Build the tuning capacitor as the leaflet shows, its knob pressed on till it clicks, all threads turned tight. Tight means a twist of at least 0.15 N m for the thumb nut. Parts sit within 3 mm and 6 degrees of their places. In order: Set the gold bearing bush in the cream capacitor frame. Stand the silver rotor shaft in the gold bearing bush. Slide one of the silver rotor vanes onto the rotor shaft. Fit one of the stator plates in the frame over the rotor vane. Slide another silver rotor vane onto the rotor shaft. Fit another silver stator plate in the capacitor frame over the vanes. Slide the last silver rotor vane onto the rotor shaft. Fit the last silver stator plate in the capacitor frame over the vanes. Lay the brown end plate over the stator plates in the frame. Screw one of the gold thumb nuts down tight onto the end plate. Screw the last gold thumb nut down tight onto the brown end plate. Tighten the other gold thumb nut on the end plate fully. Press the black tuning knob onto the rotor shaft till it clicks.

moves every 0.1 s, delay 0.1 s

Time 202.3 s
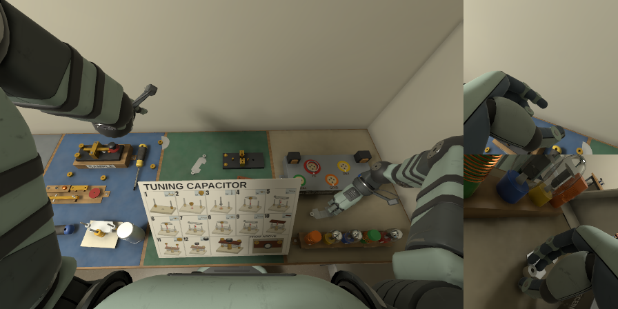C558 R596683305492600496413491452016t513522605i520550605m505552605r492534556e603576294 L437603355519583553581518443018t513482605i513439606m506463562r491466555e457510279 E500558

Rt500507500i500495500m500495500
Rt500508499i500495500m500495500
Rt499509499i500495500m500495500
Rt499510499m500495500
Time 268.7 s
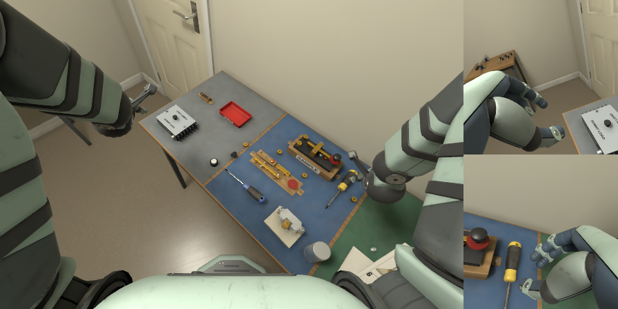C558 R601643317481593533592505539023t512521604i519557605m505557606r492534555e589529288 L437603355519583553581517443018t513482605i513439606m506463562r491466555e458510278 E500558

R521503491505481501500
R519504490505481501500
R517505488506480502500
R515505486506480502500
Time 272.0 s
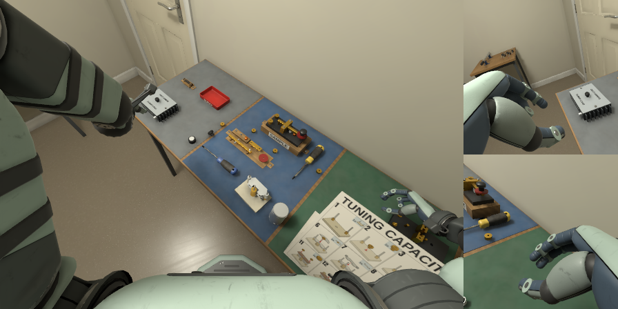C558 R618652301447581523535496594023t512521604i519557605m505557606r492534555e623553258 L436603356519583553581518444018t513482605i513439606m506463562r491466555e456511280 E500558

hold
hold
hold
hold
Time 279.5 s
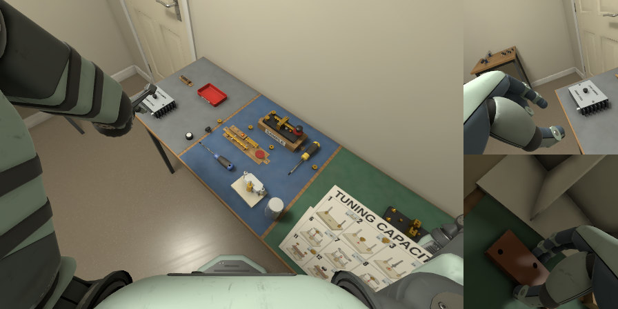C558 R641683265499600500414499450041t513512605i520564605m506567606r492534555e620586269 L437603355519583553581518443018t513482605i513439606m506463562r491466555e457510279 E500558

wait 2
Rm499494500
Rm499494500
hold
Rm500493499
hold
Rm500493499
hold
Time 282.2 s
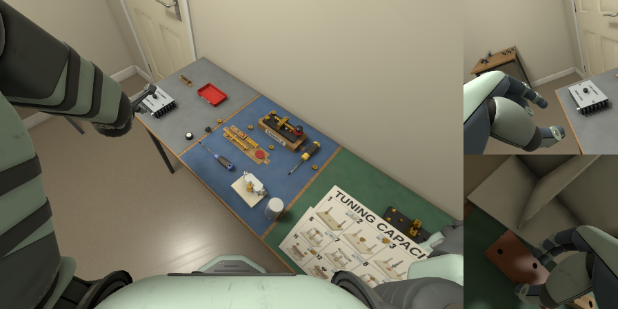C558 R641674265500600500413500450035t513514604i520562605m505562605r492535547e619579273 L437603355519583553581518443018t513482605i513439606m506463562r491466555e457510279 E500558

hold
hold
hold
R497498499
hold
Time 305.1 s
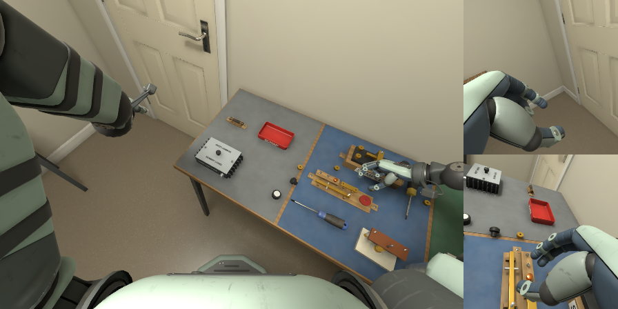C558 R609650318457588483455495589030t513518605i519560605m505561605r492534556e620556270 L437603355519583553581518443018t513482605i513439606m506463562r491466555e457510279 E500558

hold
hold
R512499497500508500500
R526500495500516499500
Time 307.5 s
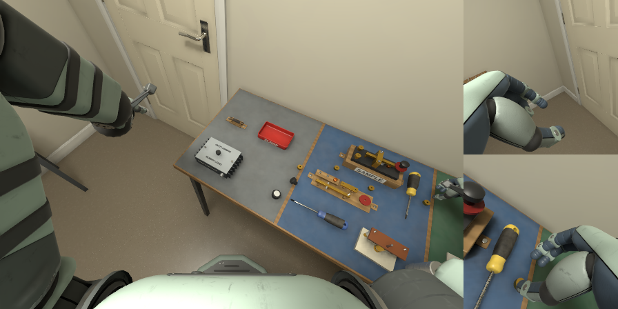C558 R673660312492599509576500565030t513518605i519560605m505561605r492534556e624559261 L437603355519583553581518443018t513482605i513439606m506463562r491466555e457510279 E500558

R515519498493514496500
R507521499495510497500
R502514499497505498500
hold
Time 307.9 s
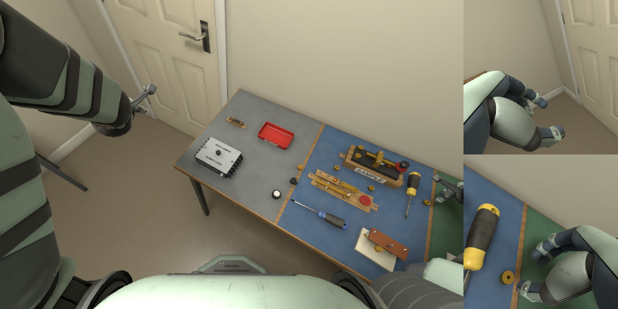C558 R680669311499600501587500549030t513518605i519560605m505561605r492534556e622567268 L437603355519583553581518443018t513482605i513439606m506463562r491466555e457510279 E500558

hold
R498498498
hold
hold
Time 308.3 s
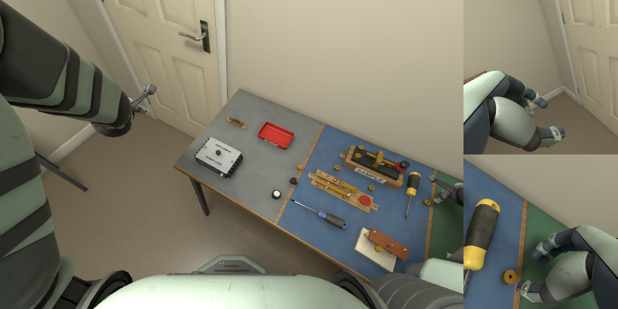C558 R681670311500600500588500547030t513518605i519560605m505561605r492534556e622569270 L437603355519583553581518443018t513482605i513439606m506463562r491466555e457510279 E500558

R499508499
R500517500
R500522499
R500522500
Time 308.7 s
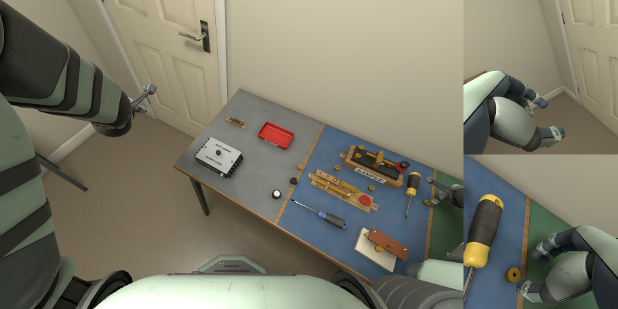C558 R681675311500600500588500547030t513518605i519560605m505561605r492534556e620575272 L437603355519583553581518443018t513482605i513439606m506463562r491466555e457510279 E500558

R499519499
R498515499
R498508499
hold
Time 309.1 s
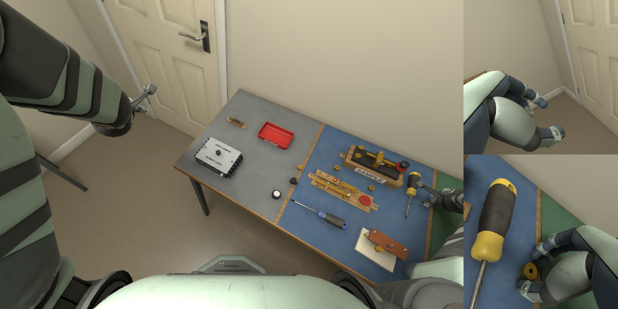C558 R681683311500600500588500548030t513518605i519560605m505561605r492534556e619582273 L437603355519583553581518443018t513482605i513439606m506463562r491466555e457510279 E500558

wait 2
Rt499502500i500498500m500498500
Rt500505500i500495500m500495500
Ri500495500
Rt500506500i500495500m500495500
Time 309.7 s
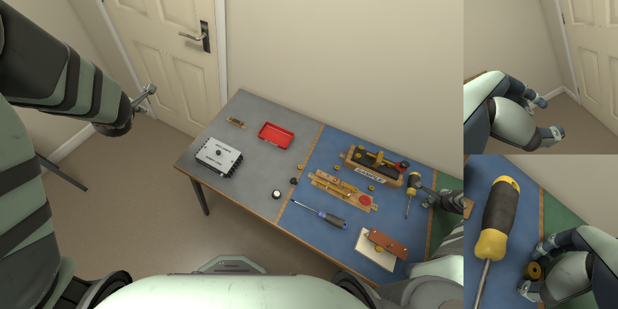C558 R681683311500600500588500548025t513519605i519557606m505557605r492534556e619582273 L437603355519583553581518443018t513482605i513439606m506463562r491466555e457510279 E500558

Rt500505500i500494500m500495500
Rt500506500i500494500m500495500
Rt500507500i500494500m500495500
Rt500505500i500499500m500495500
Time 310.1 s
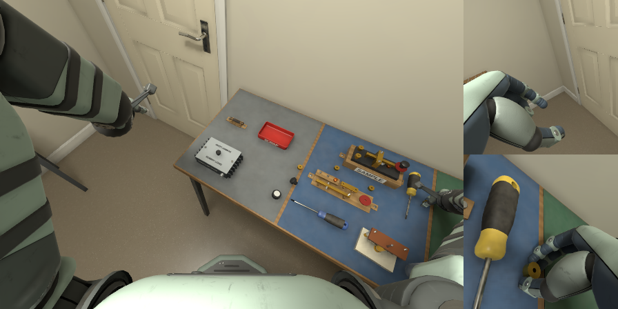C558 R681683311500600500588500548016t513523605i520551606m505552605r492534556e619582273 L437603355519583553581518443018t513482605i513439606m506463562r491466555e457510279 E500558

Rt500502499m500495500
Rt500508498i500496499m500498499
Rt500514496i499492498m500497498r500500498
Rt501520494i499491497m500495496
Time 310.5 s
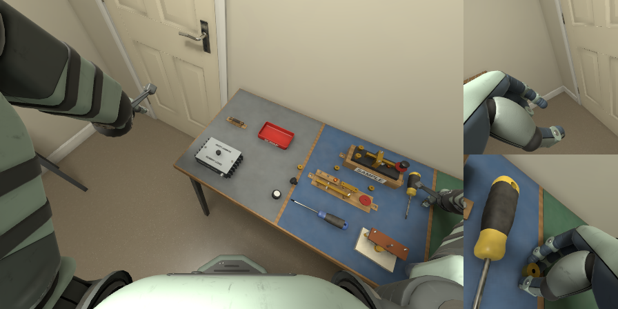C558 R681683311500600500588500547014t513523605i520550606m505549606r492534556e619582273 L437603355519583553581518443018t513482605i513439606m506463562r491466555e457510279 E500558

Rm500494497r500500497
hold
Ri498491497r500500498
Rr500500498
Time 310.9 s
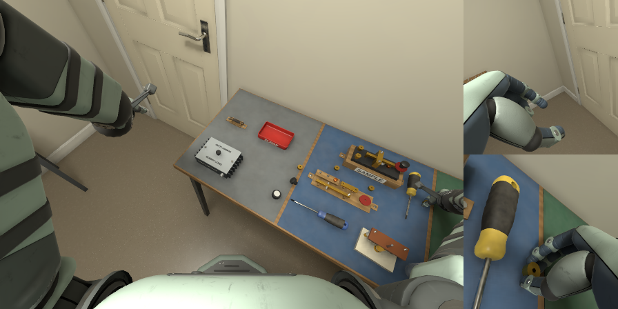C558 R681683311500600500588500547012t512525605i520550606m505549605r492534552e619582273 L437603355519583553581518443018t513482605i513439606m506463562r491466555e457510279 E500558

hold
R499498499r500500498
R499493499
R500486499t502515496i498491497m500495498r500500498
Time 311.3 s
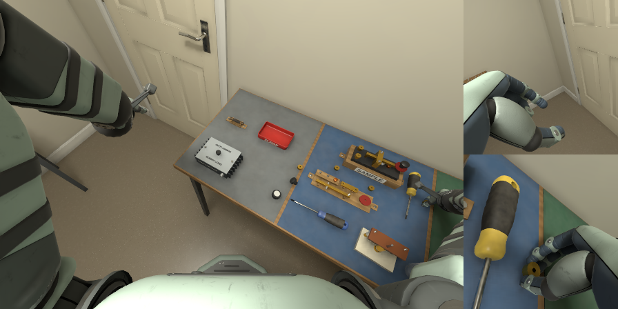C558 R681683311500600500588500548012t512525605i520550606m505549605r492534550e619581273 L437603355519583553581518443018t513482605i513439606m506463562r491466555e457510279 E500558

R500478499t502512497i499492497m500496498r500501498
R499475499
R498482499
Rt503513496r500501499
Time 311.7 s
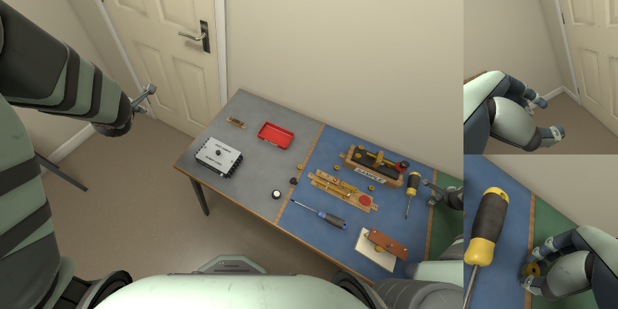C558 R681675311500600500588500548012t512525605i521550606m505550605r492535548e621573271 L437603355519583553581518443018t513482605i513439606m506463562r491466555e457510279 E500558

hold
R499499499
hold
R498496498500499500500
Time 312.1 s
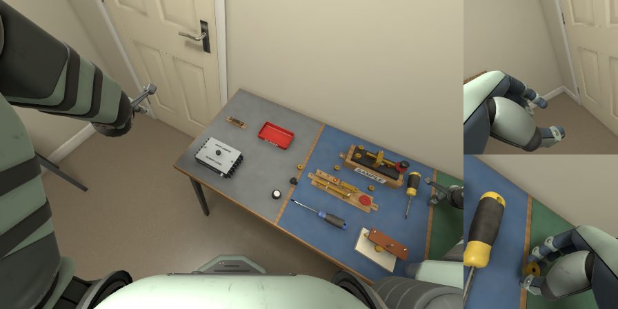C558 R681674311500600500588500548012t513525605i521550606m505550605r492536547e621573271 L437603355519583553581518443018t513482605i513439606m506463562r491466555e457510279 E500558

R491489495500493500500
R484481493500486500500
R479478491500481500500
R479478490500480500500
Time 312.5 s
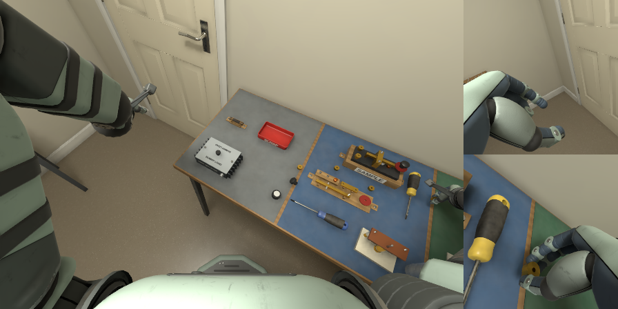C558 R678671310500600500583500556012t513525605i521550606m505550605r492536547e622567267 L437603355519583553581518443018t513482605i513439606m506463562r491466555e457510278 E500558

R479478490500480500500
R478477491500480500500
R478478490500480500500
R478479489500481500500t502514496i497491497m499495498
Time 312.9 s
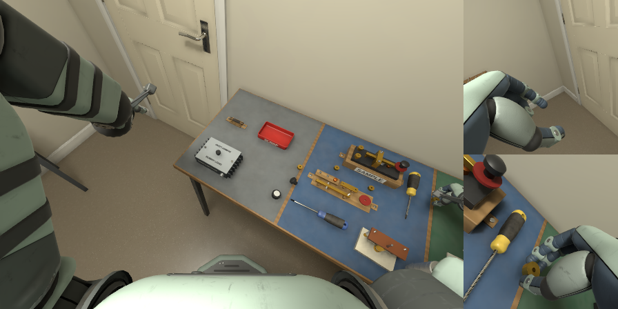C558 R668661306500600500561500580012t513525605i521550606m505550605r492536547e622553263 L437603355519583553581518443018t513482605i513439606m506463562r491466555e457510279 E500558

R478479489500481500500t502515496
R478480489500481500500t503516496m500494498
R477481489500480500500t502514496m500496498
R476482489500480501500t502512496i499491497
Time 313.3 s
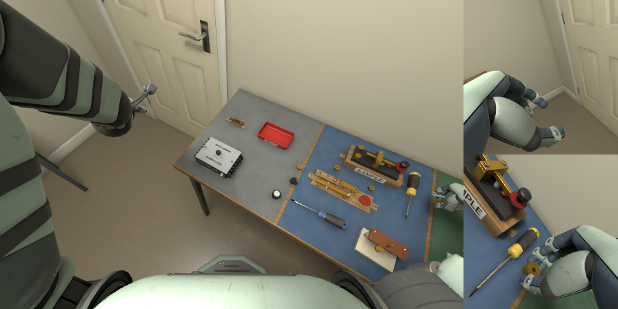C558 R661654303501600500540500592012t514525605i520550606m505549605r492536547e620547263 L437603355519583553581518443018t513482605i513439606m506463562r491466555e457510279 E500558

R475483489500480500500
R474485489500481500500t501514496
R474487488500481500500t501513497m500497499
R473489488500480500500e496491499
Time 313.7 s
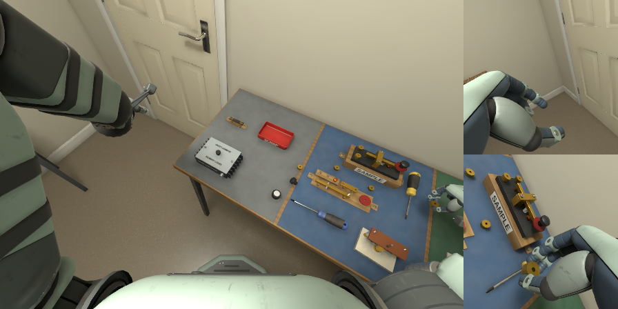C558 R651647298501600500512500599012t514525605i520550606m505549605r492536547e618541263 L437603355519583553581518443018t513482605i513439606m506463562r491466555e457510279 E500558

R472492488500480500500
R472495487499480500500
R472498487499481500500
R471500487500481501500
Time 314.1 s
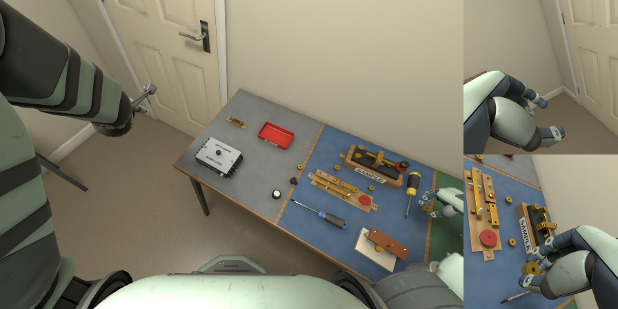C558 R638644293501600500480500598012t514525605i521550606m505549605r492536547e616538265 L437603355519583553581518443018t513482605i513439606m506463562r491466555e457510279 E500558

R471503487500480501500
R472505487500480500500
R472507488500480500500
R472509488500481500500
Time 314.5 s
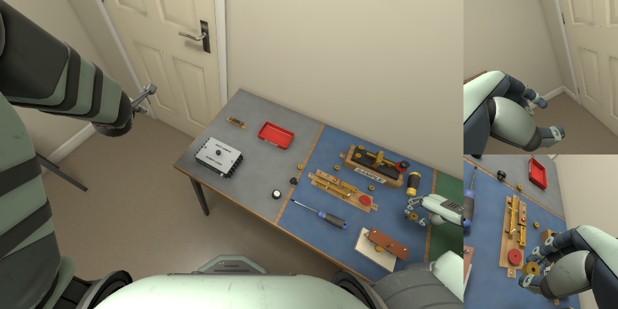C558 R627645288501600500454500589012t514525605i521550606m505549605r492536547e615539267 L437603355519583553581518443018t513482605i513439606m506463562r491466555e457510279 E500558

R474512489500481500500
R476515489500480500500
R480520491500480500500
R484524493500482500500
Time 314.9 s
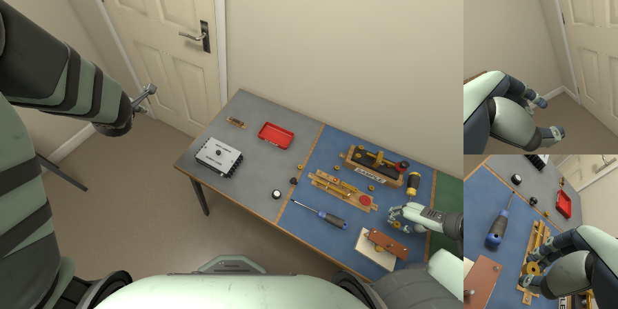C558 R617651284500600500431500572012t514525605i521550606m505549605r492536547e615544271 L437603355519583553581518443018t513482605i513439606m506463562r491466555e457510279 E500558

R491525495500487500500t500513497
R496523497500492500500
R499514499
R499505499
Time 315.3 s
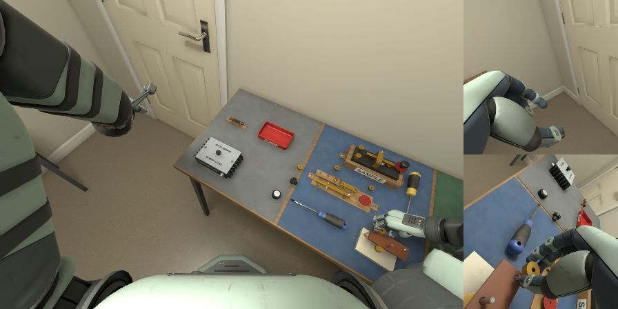C558 R614661282500600500419500559012t513525605i521550606m505550605r492536547e618552272 L437603355519583553581518443018t513482605i513439606m506463562r491466555e457510279 E500558

hold
hold
R500500501499500501500
R502502503498499502500
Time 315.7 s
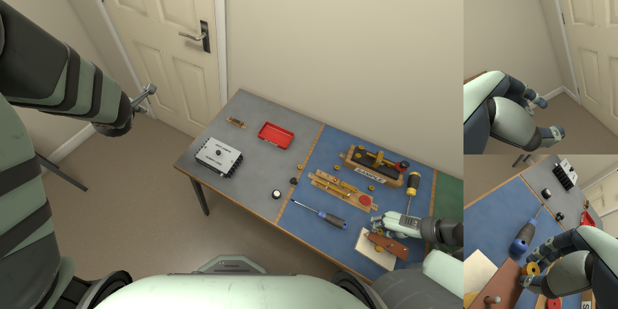C558 R614662283500600500419500559012t513525605i521550606m505550605r492536547e618552272 L437603355519583553581518443018t513482605i513439606m506463562r491466555e457510279 E500558

R502502502498499502500
R500500500499500501500
hold
hold
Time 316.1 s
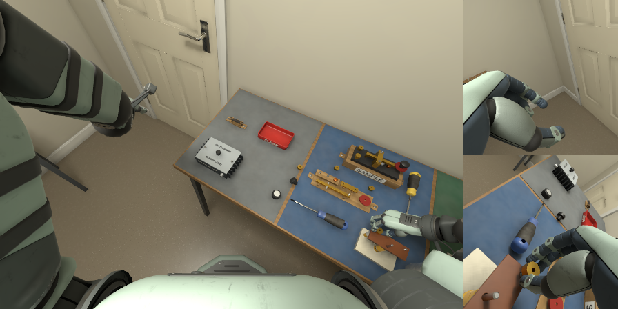C558 R614663283498600498419499559012t513525605i521550606m505550605r492536547e618553272 L437603355519583553581518443018t513482605i513439606m506463562r491466555e457510279 E500558

R498500500
hold
R499502500
R499503499500500501500
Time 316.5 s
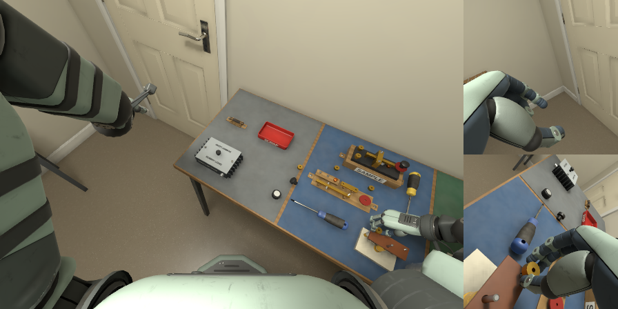C558 R614663284498600498419499559012t513525605i521550606m505550605r492536547e618554272 L437603355519583553581518443018t513482605i513439606m506463562r491466555e457510279 E500558

R499504499
R499504499
R499505499t502514495i498490496
R500506499t503516495i498489496m500496498
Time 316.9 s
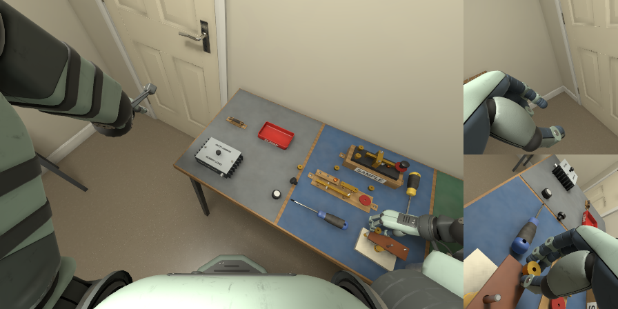C558 R614665284497600498419499559012t512525605i521550606m505549605r492536547e619555272 L437603355519583553581518443018t513482605i513439606m506463562r491466555e457510279 E500558

R500505499t504517494m500495498
Rt503513496m500495498
Rt500509497i499499500
hold
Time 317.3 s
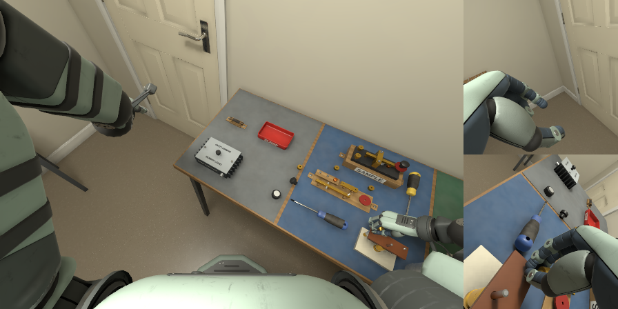C558 R614666283497600498419499559000t514535603i519541603m505544603r492536547e619556271 L437603355519583553581518443018t513482605i513439606m506463562r491466555e457510279 E500558

Rt500508497i500499500m500499500
Rt501509497m500498500
Ri500498500
R498493500i499498499
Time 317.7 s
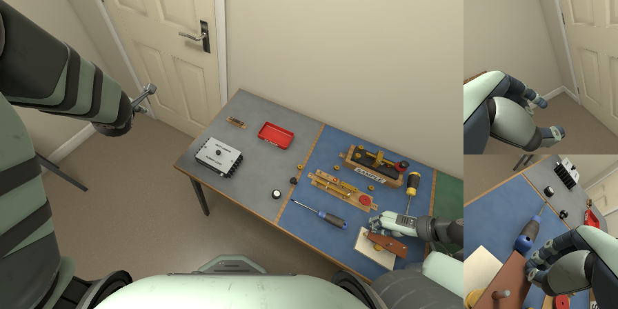C558 R614666284497600498419499559000t513536602i519542603m505543603r492536547e619556271 L437603355519583553581518443018t513482605i513439606m506463562r491466555e457510279 E500558

R498482500500501500500t501508497i499497499m500498499
R500474501500505500500t501505498i500498499
R506473502500512500500i500497499m500499500
R513479504500517500500t500493503i501502501m500503503r500498508
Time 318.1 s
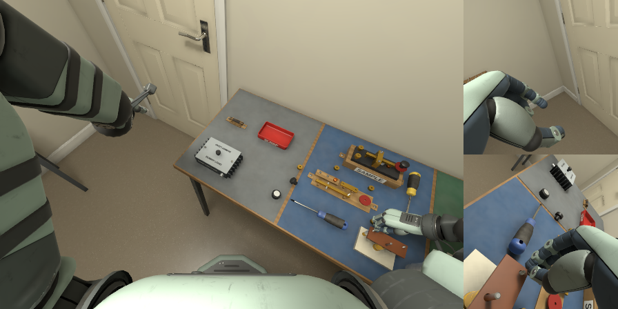C558 R614660284497600498421499561000t513539602i519543604m505542603r492536547e617551272 L437603355519583553581518443018t513482605i513439606m506463562r491466555e457510279 E500558

R519487507500519500500t500497503i500498501m500500502
R524494509500520500500
R525498509500520500500i499498500m500499500
R525501510500520500500t500506498i499496499m500496499
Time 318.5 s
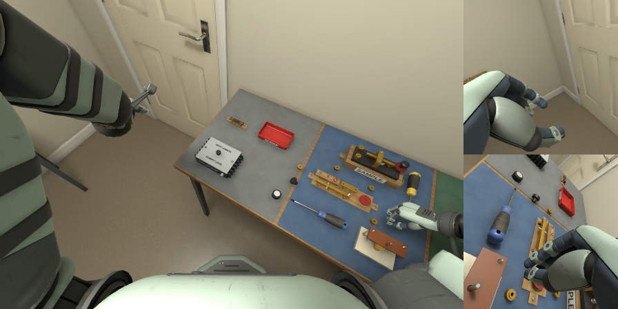C558 R623655288496600498442499582000t513535605i520543606m505543605r492534555e619547267 L437603355519583553581518443018t513482605i513439606m506463562r491466555e457510279 E500558

R520502508499516500500t500504498m500497499r500500498
R510501504500509500500
Rt500503499r500500498
Rt500505499r500501498
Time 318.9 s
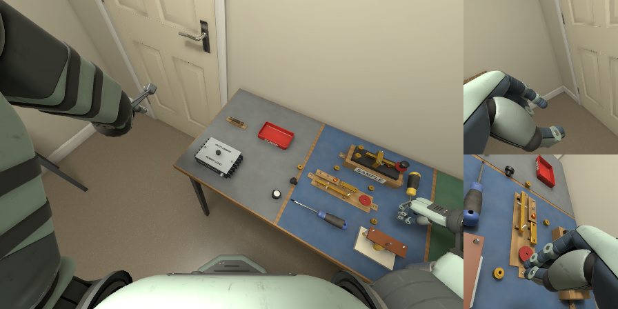C558 R630655290496600499459499591000t513535604i520542606m505542605r492534553e620548264 L437603355519583553581518443018t513482605i513439606m506463562r491466555e457510279 E500558

R500497499500501500500t500505499
R502488500500506500500t500504499
R506481502500512500500i499498499
R513483505500516500500t500503499
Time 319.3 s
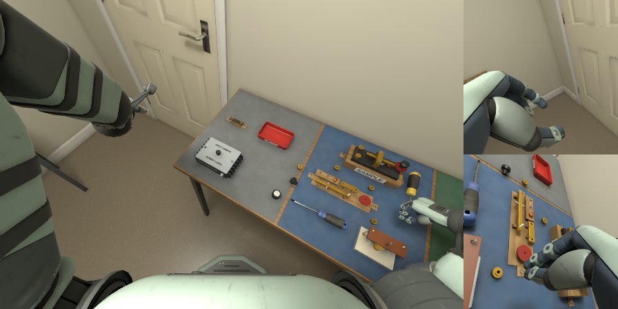C558 R631653291495600499464499593000t513535605i520542606m505542605r492535552e619545264 L437603355519583553581518443018t513482605i513439606m506463562r491466555e457510279 E500558

R520490508500518500500r500499501
R525498510500519500500t500504498
R526504510500519500500r500499500
R526508510500519500500t500505498r500500499
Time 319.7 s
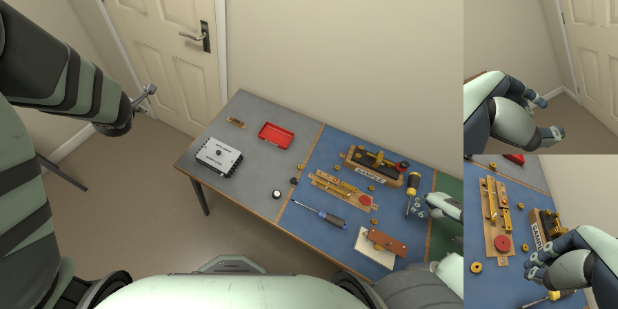C558 R640650295495600500489500599000t513535604i520542605m505542605r492534553e620544263 L437603355519583553581518443018t513482605i513439606m506463562r491466555e457510279 E500558

R525509510500519500500t500505499r500501499
R525508510500519500500r500501499
R524508510500519500500
R524508510500519500500
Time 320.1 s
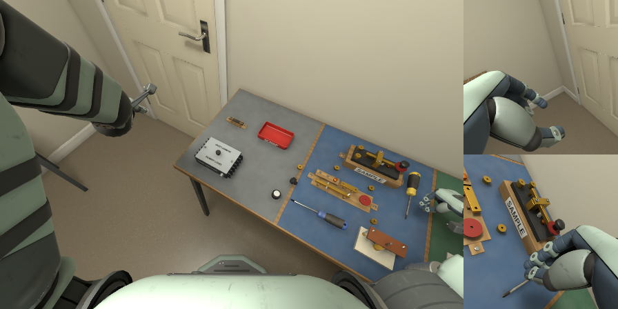C558 R651654299494600501516500599000t513536605i520542605m505542605r492535551e621548261 L437603355519583553581518443018t513482605i513439606m506463562r491466555e457510279 E500558

R524509509500518500500t500504499
R525509510500518499500
R525509510500519500500
R525508510500519500500
